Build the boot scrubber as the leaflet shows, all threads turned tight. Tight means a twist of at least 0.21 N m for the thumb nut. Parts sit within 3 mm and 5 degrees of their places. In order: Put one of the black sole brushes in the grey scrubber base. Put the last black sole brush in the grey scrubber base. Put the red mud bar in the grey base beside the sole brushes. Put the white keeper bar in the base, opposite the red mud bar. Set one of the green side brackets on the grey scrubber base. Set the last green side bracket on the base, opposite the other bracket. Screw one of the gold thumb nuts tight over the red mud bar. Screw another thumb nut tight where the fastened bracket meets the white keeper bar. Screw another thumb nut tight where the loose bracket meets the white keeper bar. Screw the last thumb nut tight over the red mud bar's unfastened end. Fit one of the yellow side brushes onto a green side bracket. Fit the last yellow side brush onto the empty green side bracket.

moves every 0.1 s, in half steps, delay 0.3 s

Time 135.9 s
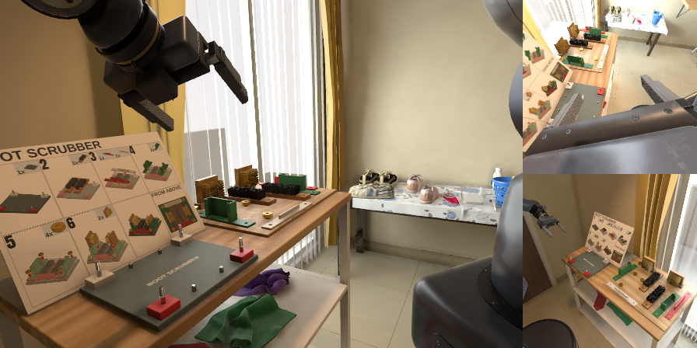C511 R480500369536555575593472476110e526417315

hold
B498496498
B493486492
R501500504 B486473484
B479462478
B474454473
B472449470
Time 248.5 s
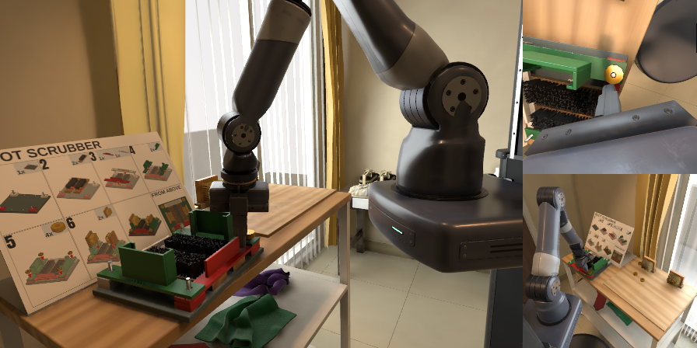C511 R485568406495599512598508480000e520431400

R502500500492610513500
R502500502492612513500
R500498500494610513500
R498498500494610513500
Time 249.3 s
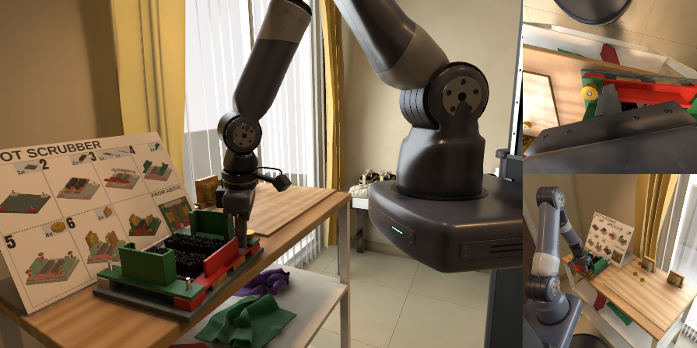C511 R486568406495599512470510405000e520431400

R502500502494610513500
R500500500492610513500
R498498500492610513500
R498498500494612513500
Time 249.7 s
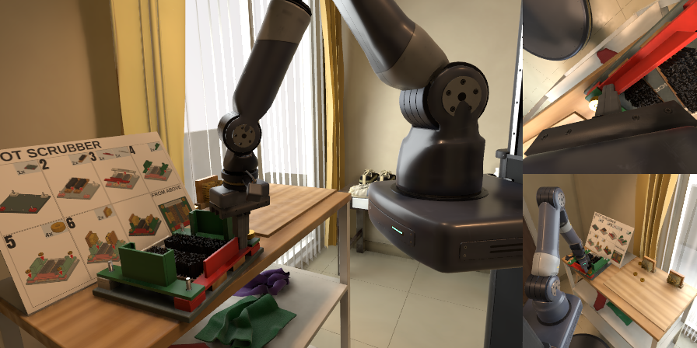C511 R486568406495599512414501449000e520431400

R502500500494610513500
R502500500492612513500
R502500502492604513536
R502498502497568508500
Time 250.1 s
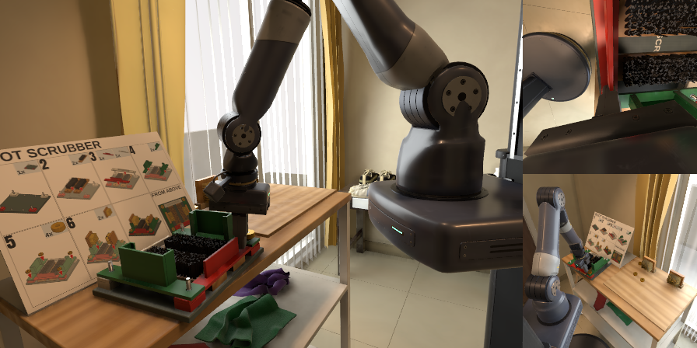C511 R485568406495599512408490538000e520431400

R502498500500526502500
hold
hold
hold
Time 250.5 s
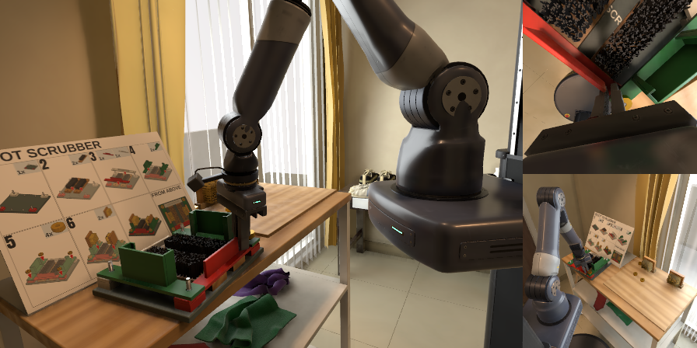C511 R486568406495599512447487584016e520431400

hold
R502500502503454496500
R502500502505408491500
R500500500506390487500
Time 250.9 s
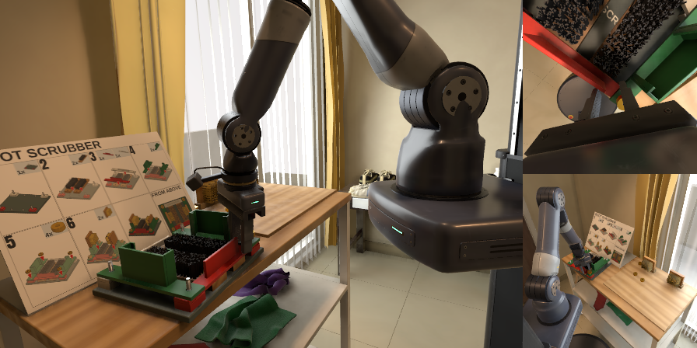C511 R486568406495599512448487584036e520431400

R500498500506392487500
R502498500506390487500
R502500498506386487500
R499500504508384487500
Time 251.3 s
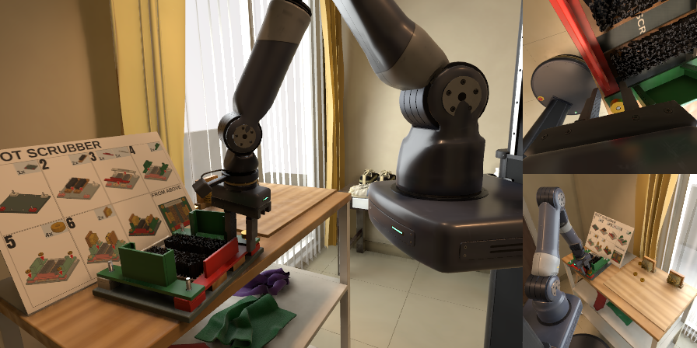C511 R486568406495599512411490545036e520431400

R498500512508386489500
R500500502500500500500
hold
hold
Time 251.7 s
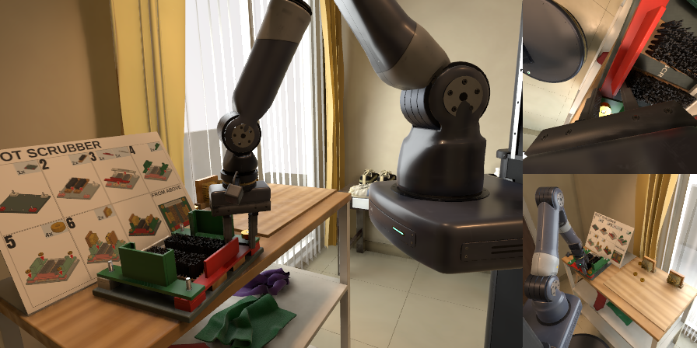C511 R485567405495599511405499469036e520431400

hold
hold
R500486502
R500472502
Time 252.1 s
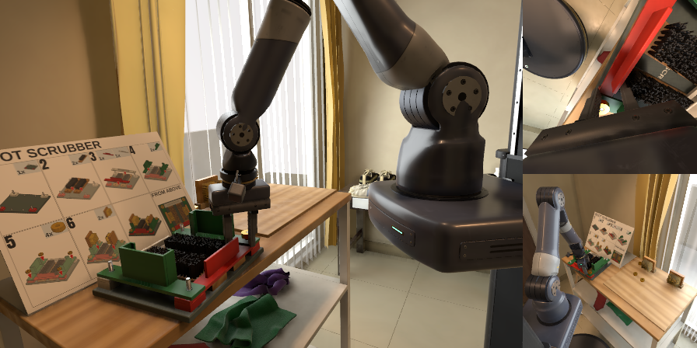C511 R485567405495599511405499469036e520431400

R500462500
R501464504498500502500
R509480520492500499500
R517496535489502494500
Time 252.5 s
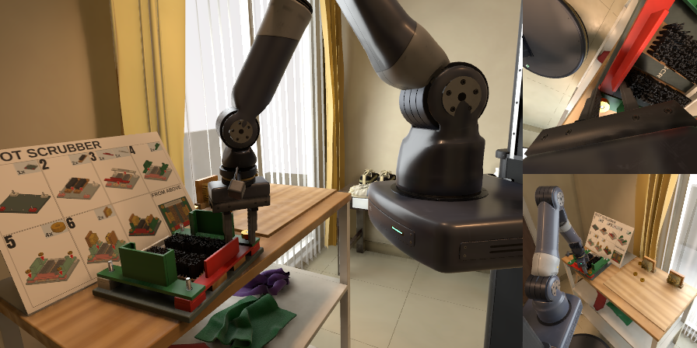C511 R485564405496599511405499469036e523428400

R518502539487502492500
R515502533487494492500
R511500522493454495500
R505500509498414498500
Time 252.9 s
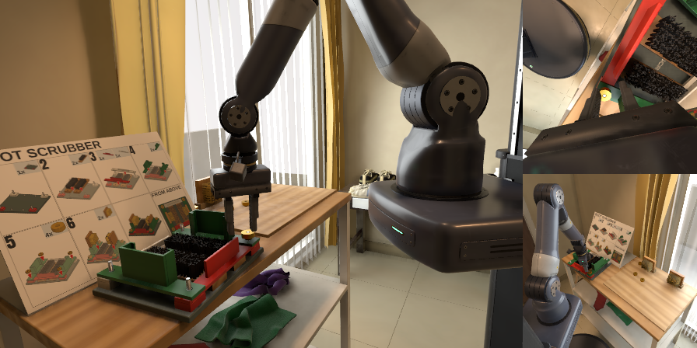C511 R488561410498600505405500469036e526426406

R502500500500394500500
R500500498500390500500
R502498500500388500500
R502498500500390500500
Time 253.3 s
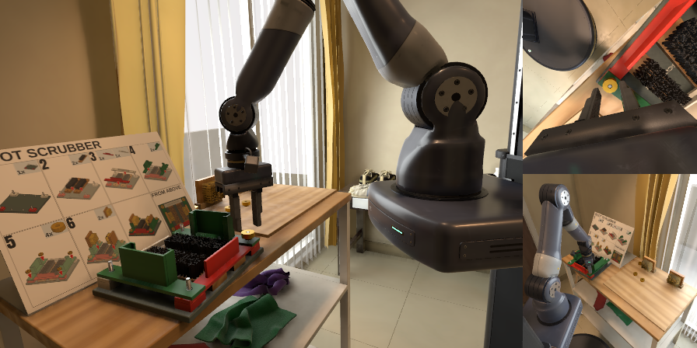C511 R489561413501600500420501441036e526427409

R502498500498390500500
R502500500498390500500
R502500502500390500500
R500500502500392500500
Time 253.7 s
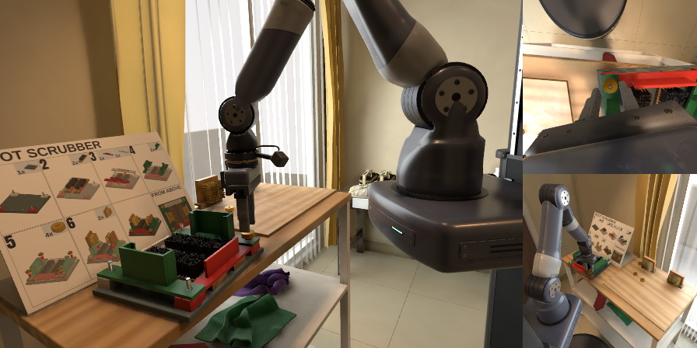C511 R489561413501600500489500401036e526427409

R500498500500390500500
R502498500500390500500
R502500500498390500500
R500500500498390500500
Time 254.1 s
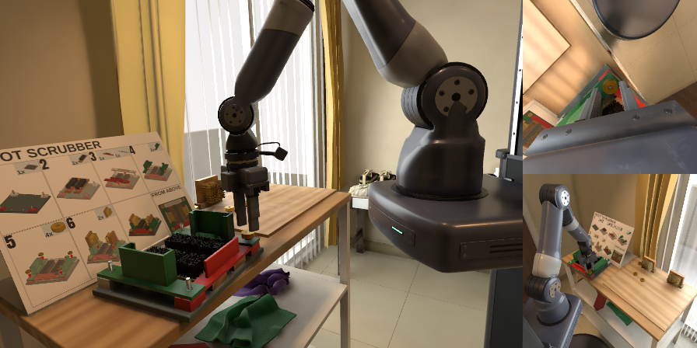C511 R489561413502600500566498424036e525427409

R500500500500390500500
R502498500500390502500
R502498500498392500500
R500498502498398500500
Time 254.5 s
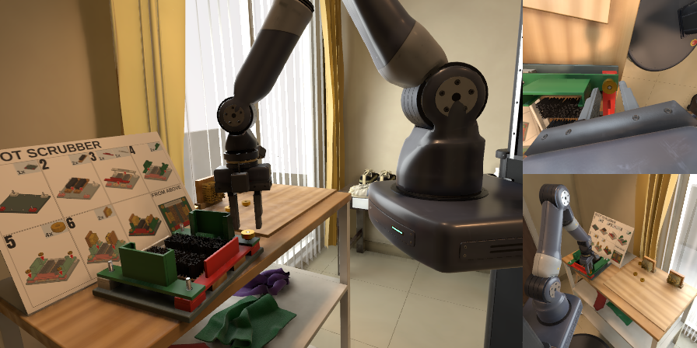C511 R489561413503600500600497497036e525427409

R500500500500434500500
R502500500500476502500
hold
hold
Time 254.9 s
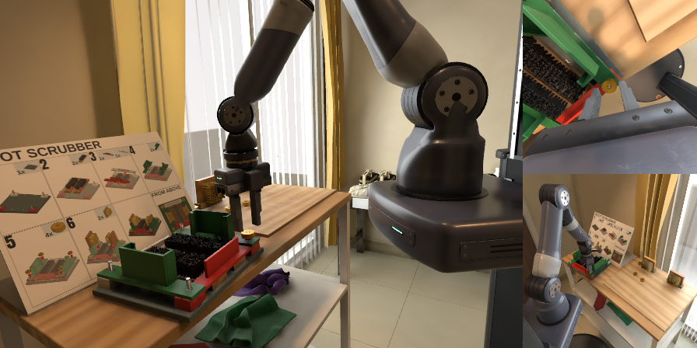C511 R489561413502600500567498574036e525427408

hold
hold
hold
R502498498
hold
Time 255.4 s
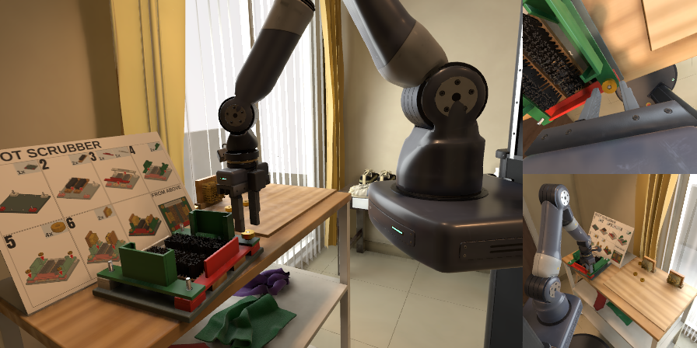C511 R489561413502600500564499577036e526427408

hold
R500500500
hold
R500506500
R502520498
R502528498
R502524500
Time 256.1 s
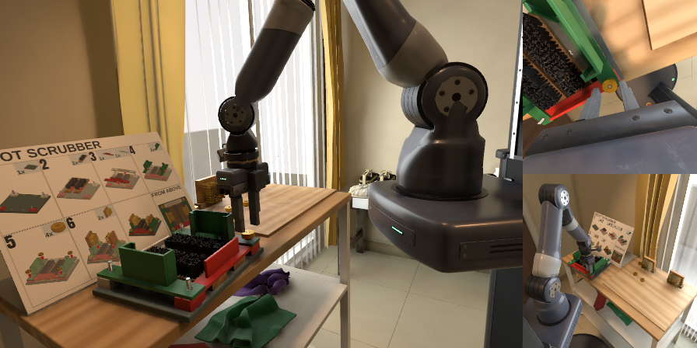C511 R489561413502600500564499577036e526427408

R500516500
R500508500
R500502500
hold
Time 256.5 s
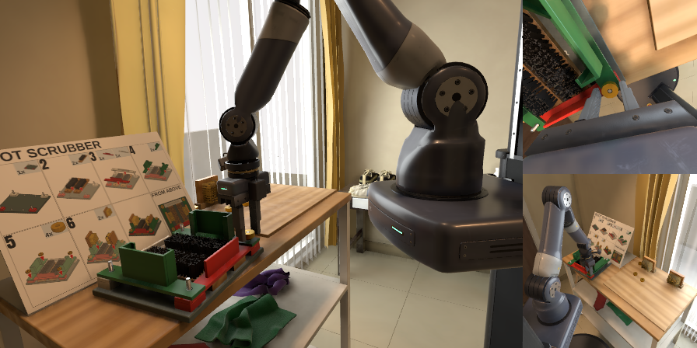C511 R489566413502600500564499577036e521430409

R502500500500500500464
hold
hold
hold
hold
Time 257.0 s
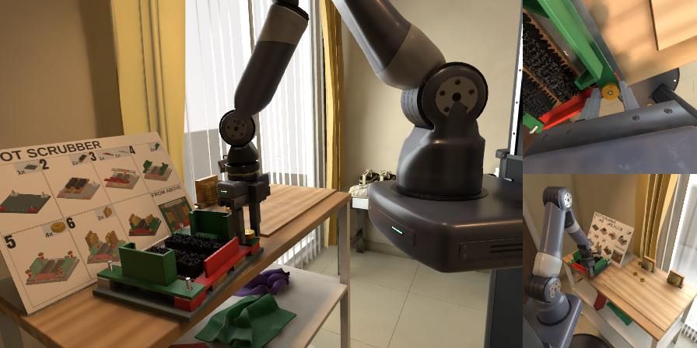C511 R489567413502600500564499577029e521431409

hold
R500498500500524500500
R500498500500568500500
R500500500500600500500
R500500500500612500500
